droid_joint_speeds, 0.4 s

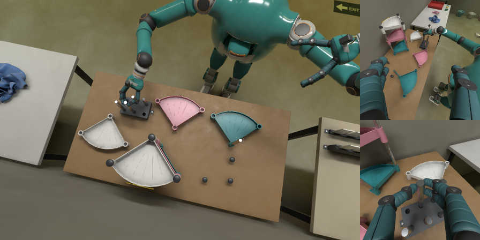R joints 44 62 -9 106 -147 67 -51, 646 -400 209, 84 -12 -54, -13 -99 2, 10, tips 0 -13 146, 12 14 147, -12 14 147. L joints 95 79 4 107 -58 99 -74, 347 206 578, 41 -70 -58, -86 -51 0, 126, tips 0 75 145, 12 -74 147, -12 -74 147. Torso joints 442. Base. Camera 817 -18 1208, -19 -10 -98, -41 91 -1

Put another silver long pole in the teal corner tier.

[0.08, 0.08, 0.02, 0.15, 0.23, 0.07, -0.10, 1.00, 0.000, 0.000, 0.000, 0.000, 0.000, 0.000, 0.000, 0.000, 0.000, 0.00, 0.00, 0.00, 0.00, 0.00, 0.00, 0.00, 0.00, 0.000, 0.000, 0.000, 0.000, 0.000, 0.000, 0.000, 0.000, 0.000, 0.000, 0.000, 0.000, 0.000]
